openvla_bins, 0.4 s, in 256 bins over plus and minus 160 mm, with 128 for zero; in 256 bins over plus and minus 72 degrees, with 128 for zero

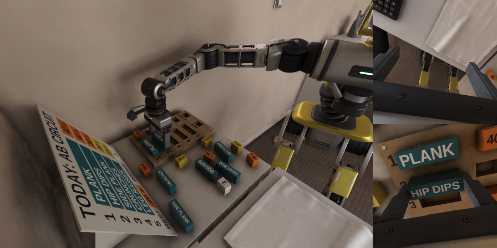R -102 55 705, 0 80 60, -64 -46 61, 83. L 437 103 215, 0 80 60, -84 -33 44, 110. Base. Camera 521, 0 -80 -60

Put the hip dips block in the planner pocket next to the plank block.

128 134 133 128 128 128 169 128 128 128 128 128 128 255 128 128 128
